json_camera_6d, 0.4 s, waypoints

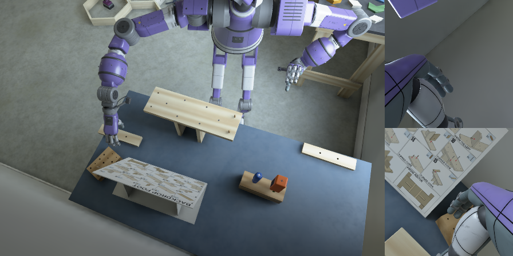R -349 34 1198, 5 44 90, -12 90 -43, 76, tips 15 1 124, 21 92 125, 4 92 125, -12 93 122. L 425 -194 1108, -36 87 -34, 23 44 87, 45, tips 15 -17 124, 21 -76 125, 4 -77 125, -13 -76 122. Base. Camera 1194, -8 -41 -91
{"right": {"position": [-0.349, 0.034, 1.198], "rotation": [0.992, 0.082, -0.099, -0.117, 0.895, -0.429], "gripper": 0.076, "thumb": [0.015, 0.001, 0.124], "index": [0.021, 0.092, 0.125], "middle": [0.004, 0.092, 0.125], "ring": [-0.012, 0.093, 0.122]}, "left": {"position": [0.425, -0.194, 1.108], "rotation": [-0.905, -0.235, 0.354, 0.227, 0.437, 0.871], "gripper": 0.045, "thumb": [0.015, -0.017, 0.124], "index": [0.021, -0.076, 0.125], "middle": [0.004, -0.077, 0.125], "ring": [-0.013, -0.076, 0.122]}, "base": [0.000, 0.000, 0.000]}

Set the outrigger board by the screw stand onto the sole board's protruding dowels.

{"right": {"position": [-0.443, -0.006, 1.272], "rotation": [0.940, 0.276, -0.201, -0.333, 0.869, -0.366], "gripper": 0.077, "thumb": [0.015, 0.001, 0.124], "index": [0.021, 0.092, 0.125], "middle": [0.004, 0.093, 0.125], "ring": [-0.012, 0.093, 0.122]}, "left": {"position": [0.425, -0.194, 1.108], "rotation": [-0.905, -0.235, 0.354, 0.227, 0.437, 0.871], "gripper": 0.045, "thumb": [0.015, -0.017, 0.124], "index": [0.021, -0.076, 0.126], "middle": [0.004, -0.077, 0.125], "ring": [-0.013, -0.077, 0.122]}, "base": [0.000, 0.000, 0.000]}
